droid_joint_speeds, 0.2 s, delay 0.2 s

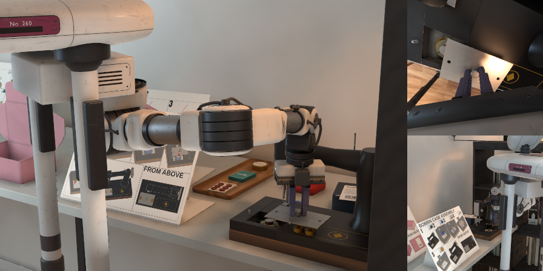R joints 86 101 -95 121 97 -80 -27, 615 -183 948, 0 0 -100, 87 -49 0, 17. Torso joints 680. Base. Camera -306 -1258 1505, 50 82 -26, 85 -52 0

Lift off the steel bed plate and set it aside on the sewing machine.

[-0.09, -0.11, -0.03, -0.66, -0.01, -0.09, -0.56, 1.00, 0.002, 0.000, 0.000, 0.00]
